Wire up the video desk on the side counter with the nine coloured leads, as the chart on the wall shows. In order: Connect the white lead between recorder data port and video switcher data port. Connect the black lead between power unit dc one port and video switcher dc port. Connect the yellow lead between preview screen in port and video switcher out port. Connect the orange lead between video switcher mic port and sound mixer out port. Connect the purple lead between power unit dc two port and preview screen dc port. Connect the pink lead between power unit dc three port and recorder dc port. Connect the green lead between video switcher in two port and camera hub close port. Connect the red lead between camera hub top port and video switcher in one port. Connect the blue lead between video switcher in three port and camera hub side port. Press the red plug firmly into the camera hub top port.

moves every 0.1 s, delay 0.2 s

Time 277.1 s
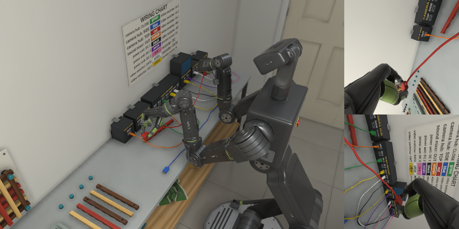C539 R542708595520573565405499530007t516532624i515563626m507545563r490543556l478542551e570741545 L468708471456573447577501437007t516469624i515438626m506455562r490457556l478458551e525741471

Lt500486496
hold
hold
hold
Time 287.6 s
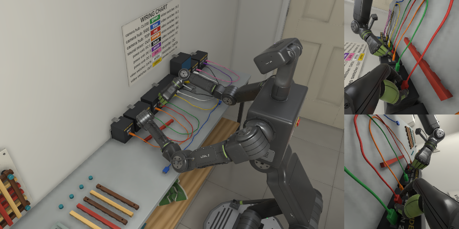C539 R480759593448583520456494411006t518533624i517562626m507545563r490543556l478542551e576730572 L453760548445576535445499417006t518468624i515438626m506455562r490457556l478458551e508733455

R497500502 L495500500
R500500500 L498500499
R502500498 L501500498
R503499497 L504499497
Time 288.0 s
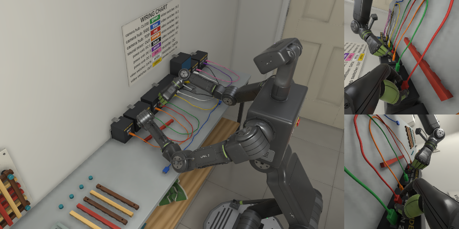C539 R480759593448583521455494411006t517533624i517562626m507545563r490543556l478542551e577731572 L454760548445576535445499417006t518468624i515439626m506455562r490457556l478458551e508734454

R503499497
Lt501475491i505526489
Lt501478492i504523491
Lt500486496i502515495l500499499
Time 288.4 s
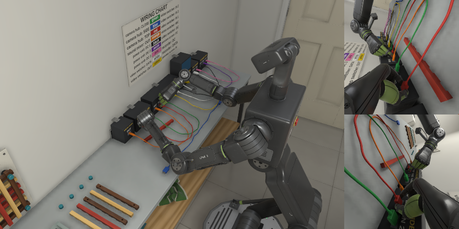C539 R481760593448583521455494411006t516533624i517562626m507545563r490543556l478542551e578733572 L454760548445575535445499416006t517468624i515439626m506455562r490457556l478458551e508735453

Rt501520493i503478491 Lt500489497i502512496
Rt500507498i500492498 Lt500496499i500504499l501500500
Rt500499500i499501500 Lt500501500i500499500l500501501
R501499498t500497500i499503500 L501499499t501503500i500497500
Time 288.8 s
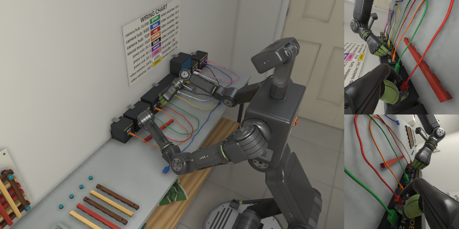C539 R481759593448583521455494411007t516532624i518562626m507545563r490543556l478542551e578733572 L454760548444575535445499416008t516470624i515438626m506455562r490457556l478458550e508735453

Rt500496500i500505500 L501498499t501504500i500496500
R501496499t500495500i499506500m500499505r500498504l500498504 L501495499t500506500i500494499m500501505r500502504l501502502
R503492498i499504500m500498507l500499503 L503492498t499503500i500496499m500501504r500501503l501502503
R510485495500501500500i499501499m500498507r500498507l501498506 L509485494m500501508r500502507l501502506
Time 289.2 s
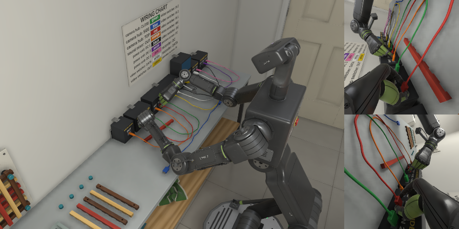C539 R481759593448583521455495411013t515528624i517566626m507545563r490543556l478542551e578733571 L454760548445575535445499416013t517473624i515435626m506455562r490457556l478459551e508735453

R518480490m499500506r500499505l501499503e515507507 L517479489t499499500m500500504r500500504
R525475485m499500505r500500503l500500502e519509508 L525475485m500499504r500501503
R529475482m500500502r500500502l500500502 L529474483m500499503r500500502l501500502
R524481484m500500502r500500502 L524479485m500500502r500500502
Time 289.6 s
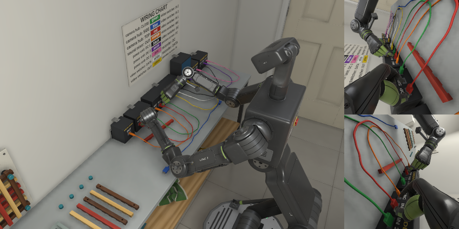C539 R488751589448583522454495411016t515525624i516568625m506543572r490540563l478539556e585736574 L461752544444575535445499416016t516475624i515431625m507456570r490459562l478461557e508737447

R515488490 L515487490m500500502r500500502l500500502
R507494496499499499500r500500502l500500502 L507494496m500500502r500500502
hold
R501499499500500500500 Lr500501501
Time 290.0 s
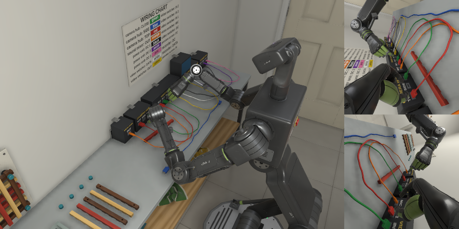C539 R495746584449583521455495411016t515525624i516568625m506543574r490540565l478539558e589739574 L469746539444575535445499416016t515474624i515431625m507456572r490459565l478461559e509738443

R501499499 L501499499m500500501r500501501
Rl501500500
hold
L500499499
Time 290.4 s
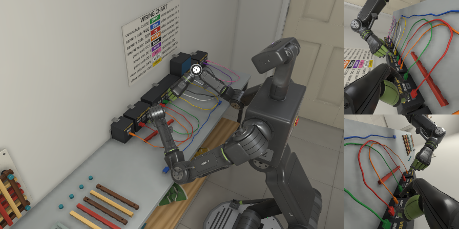C539 R495746584449583521454495411016t515525624i516568625m506543574r490540566l478540559e590739574 L469746539445575535445499416016t515474624i515431625m507456574r490460566l478461560e509738443

R500498499
hold
hold
hold
R504499498500502500500 L502499495500497500500
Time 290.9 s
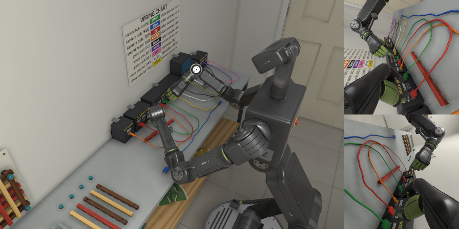C539 R495745584449583521454495411016t515525624i516568625m506543574r490540566l479540559e589739574 L468746539445575535445499416016t515474624i515431625m507456574r490460566l478461560e509738443

R507500497500506500500 L504499491500494500500
R512501497501511500500 L506500486500490500500
R516501495501514500500 L508501482500486499500
R519501495501516499500 L509501479500483499500
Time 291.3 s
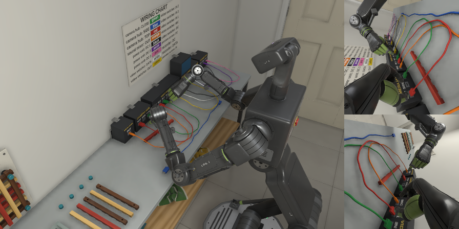C539 R498746584451583526446495416016t515525624i516568625m506543574r490540566l479540559e593742573 L470746536442576530453499412016t515474624i515431625m507456574r490460566l478461560e510740440

R519501495501518499500 L508501477500482500500
R519501495501518500500 L508501478500482500500
R519501495501518500500 L509502478500482499500
R519501495501518499500e510513485 L509502478500482499500
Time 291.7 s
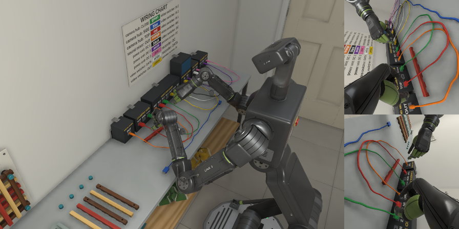C539 R507747582460583539426497433016t515525624i516568625m506543574r490540566l479540559e601749569 L473747526436576514478500402016t515474624i515431625m507456574r490460566l478461560e515746435

R519501495501518499500e507512484 L508501478500482499500
R518501495501518499500 L508501478500482499500
R518502495502518499500 L508501478500482499500e516511501
R519502495502517499500 L508501478500482500500e515511502
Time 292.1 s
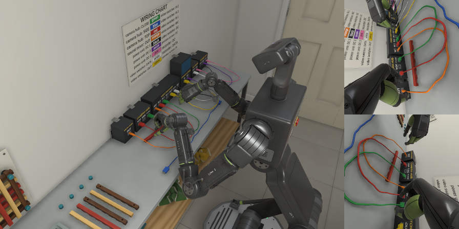C539 R515748581474583549410498456016t515525624i516568625m506543574r490540566l479540559e605754563 L476748515436577497505501400016t515474624i515431625m507456574r490460566l478461560e522751433

R519501496501517500500 L509501478500482500500e513509502
R519501496501518500500 L509501478500482499500
R519501496501518499500 L508501478500482499500
R518501496501518499500e503503493 L508502478499482499500
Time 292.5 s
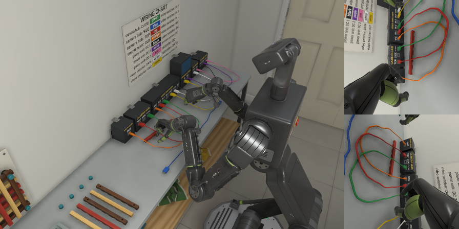C539 R524749580488582556402498482016t515525624i516568625m506543574r490540566l479540559e608758556 L480748505440578481532502405016t515474624i515431625m507456574r490460566l478461560e528755433

R518501496501518499500e504501500 L508501478499482499500
R519501497502518499500e502501497 L508501479500483499500
R519501497502518499500 L507501479500483499500
R518502497501518499500 L507502478499482499500
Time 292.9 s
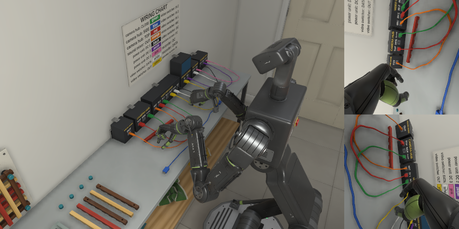C539 R532749579503581558400499506016t515525624i516568625m506543574r490540566l479540559e609759554 L483749496447579468554501416016t515474624i515431625m507456574r490460566l478461560e531757434

R518503497501518499500 L507503477499482500500
R518507497501516499500 L507507478500484500500
R518513497501514499500 L507513479500486499500
R517519498501512500500 L507519480500488499500
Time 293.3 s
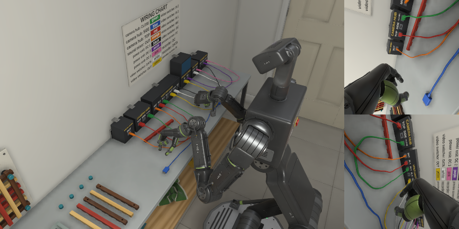C539 R540751577520581556406500533016t515525624i516568625m506543574r490540566l479540559e609760550 L486751486458579455574501433016t515474624i515431625m507456574r490460566l478461560e535758435

R516523498501510500500 L506523482500490500500
R512519498501507499500 L505519487499493500500
R507512499500504499500 L503512491499496500500e514504496
R503505499500502500500 L502505496500498500500
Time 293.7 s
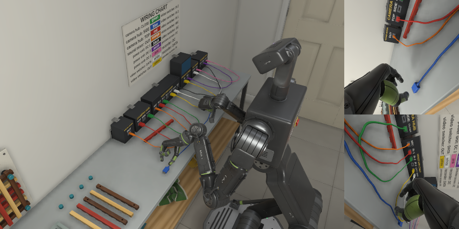C539 R548760576529580553413500549016t515525624i516568625m506543574r490540566l479540559e615763545 L489760477467580449584500446016t515474624i515431625m507456574r490460566l478461560e542761429

L501501499
hold
R501499500
hold
hold
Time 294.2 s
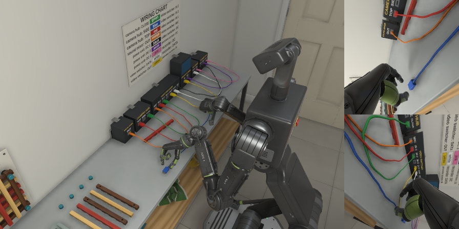C539 R549762576531580552414500551016t515525624i516568625m506543574r490540566l479540559e618763543 L489762476469580448586500449016t515474624i515431625m507456574r490460566l478461560e546762428

hold
hold
R500499500
R500500500 L500499500
R500500500
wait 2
L500503501498500501500
L499508502496500503500
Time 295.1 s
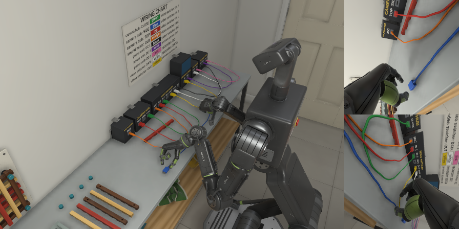C539 R549762576531580552414500551016t515525624i516568625m506543574r490540566l479540559e618763543 L489762476469580448586500449016t515474624i515431625m507456574r490460566l478461560e546762428

L498512502495500503500
L499515502495500503500
L500513501496500502500
L501509500
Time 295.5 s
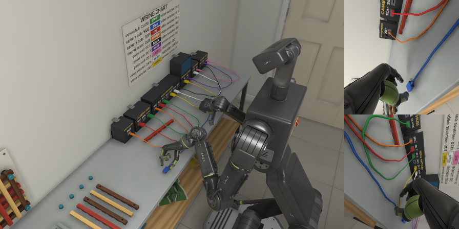C539 R549762576531580552414500551016t515525624i516568625m506543574r490540566l479540559e618763543 L488765476467576444586500449016t515474624i515431625m507456574r490460566l478461560e546762428

L501506500
L500503500
L500502499t501499500
Lt501494499i501504500m500500499r500500499l501500499
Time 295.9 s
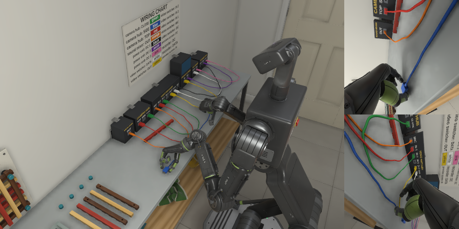C539 R549762576531580552414500551016t515525624i516568625m506543574r490540566l479540559e618763543 L488770477465573441586500449016t515474624i515431625m507456574r490460566l478461560e547762427

Lt501490498i501508499m500500497r500500497l501500497
Lt501490497i501509498
L501502499t501495499i501507499m500500497r500500497
Lt500502501i500501500m500500497r500500497l501500497
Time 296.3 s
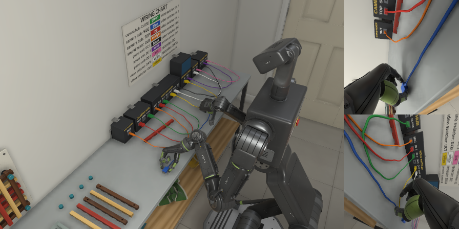C539 R549762576531580552414500551016t515525624i516568625m506543574r490540566l479540559e618763543 L488770477465573442586500449011t515471624i515433625m507456573r490460565l479461559e547762427

Lt500503501i500499500r500499498l500499498
Lt501495499i501506498m500500499l500499499
L501501499t502484495i503516495m500500499r500499499
L501500499t504475490i505526490m500500498r500499498l500499499
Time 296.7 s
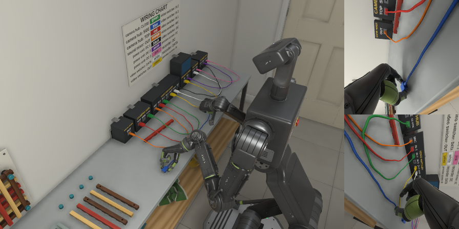C539 R549762576531580552414500551016t515525624i516568625m506543574r490540566l479540559e618763543 L488770477465573442586500449009t514469624i515434625m507456569r490460561l479461555e547762427

Lt503477491m500500497r500500497l500499498
Lm500500497r500500497
Lm500500497r499499497l500499498
Ll500499498
